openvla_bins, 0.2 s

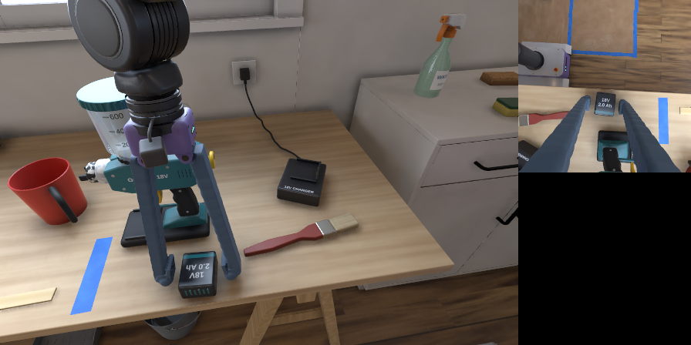R -116 182 506, 3 82 57, -100 7 -5, 97. Camera 500, -2 -77 -64

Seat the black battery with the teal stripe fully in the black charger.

128 128 128 128 128 128 76
